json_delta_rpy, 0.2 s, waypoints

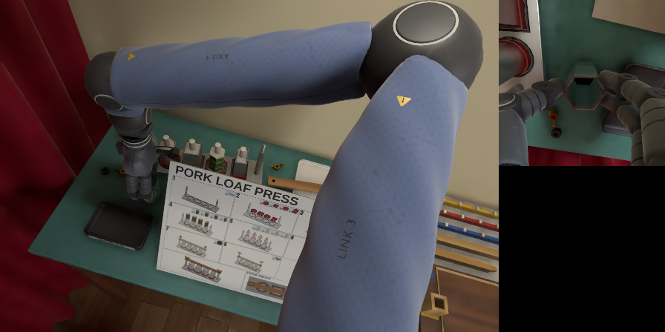R 654 39 890, 0 0 -100, -100 -7 0, 42, tips 0 -33 176, 15 31 178, -15 32 178. Base. Camera 284 -190 1608, 56 -2 -83, 16 -98 13

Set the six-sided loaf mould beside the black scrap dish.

{"arm": {"position": {"x": 0.1, "y": 0.0, "z": -0.1}, "grip": 0.30, "thumb": {"thumb_x": 0.0, "thumb_y": -2.3, "thumb_z": 0.1}, "index": {"index_x": 0.0, "index_y": 2.2, "index_z": 0.1}, "middle": {"middle_x": 0.0, "middle_y": 2.1, "middle_z": 0.1}}}
